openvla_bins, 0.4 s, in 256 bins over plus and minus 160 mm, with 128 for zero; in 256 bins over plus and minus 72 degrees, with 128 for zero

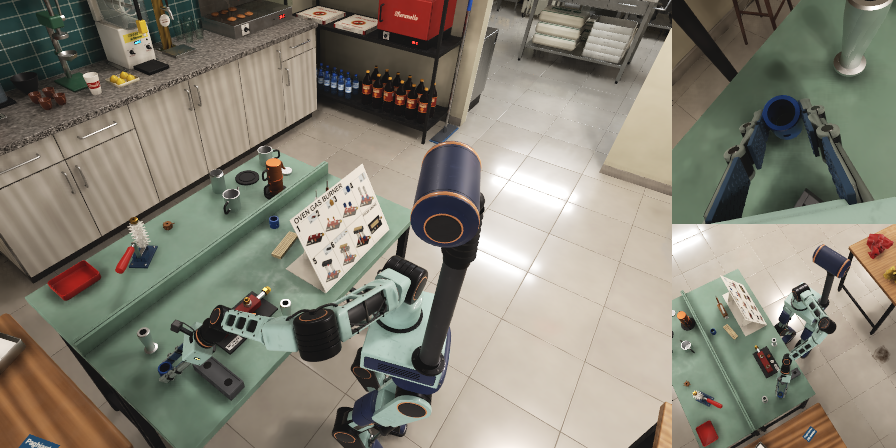R -492 425 1266, -70 60 38, -17 -66 73, 39. Base. Camera 1199, 1 -75 -66

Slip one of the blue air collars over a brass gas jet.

155 84 127 128 136 135 54 128 128 128
